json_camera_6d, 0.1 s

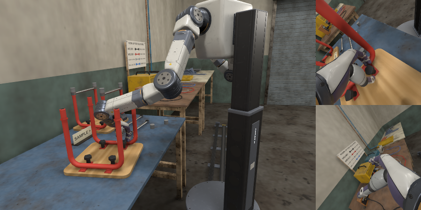R 173 -472 1561, -89 19 41, 33 -35 87, 96, tips 15 -12 123, 21 106 124, 4 106 125, -13 107 122, -28 104 102. L -177 188 994, 5 97 25, -46 24 -85, 40, tips 15 -19 125, 24 -74 125, 6 -75 126, -10 -41 63, -22 -40 56. Base. Camera 1201, -4 -97 -25
{"right": {"position": [0.173, -0.472, 1.561], "rotation": [-0.311, -0.916, -0.253, 0.331, -0.354, 0.875], "gripper": 0.096, "thumb": [0.015, -0.012, 0.123], "index": [0.021, 0.106, 0.124], "middle": [0.004, 0.106, 0.125], "ring": [-0.013, 0.107, 0.122], "little": [-0.028, 0.104, 0.102]}, "left": {"position": [-0.177, 0.188, 0.994], "rotation": [0.886, 0.075, -0.458, -0.461, 0.240, -0.854], "gripper": 0.040, "thumb": [0.015, -0.019, 0.125], "index": [0.024, -0.074, 0.125], "middle": [0.006, -0.075, 0.126], "ring": [-0.010, -0.041, 0.063], "little": [-0.022, -0.040, 0.056]}, "base": [0.000, 0.000, 0.000]}

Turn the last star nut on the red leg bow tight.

{"right": {"position": [0.173, -0.472, 1.562], "rotation": [-0.311, -0.916, -0.252, 0.332, -0.353, 0.875], "gripper": 0.096, "thumb": [0.015, -0.012, 0.123], "index": [0.021, 0.106, 0.124], "middle": [0.004, 0.106, 0.125], "ring": [-0.013, 0.107, 0.122], "little": [-0.028, 0.104, 0.102]}, "left": {"position": [-0.178, 0.188, 0.994], "rotation": [0.998, -0.025, -0.060, -0.052, 0.248, -0.967], "gripper": 0.039, "thumb": [0.015, -0.020, 0.125], "index": [0.024, -0.074, 0.125], "middle": [0.006, -0.074, 0.126], "ring": [-0.010, -0.041, 0.065], "little": [-0.022, -0.040, 0.057]}, "base": [0.000, 0.000, 0.000]}
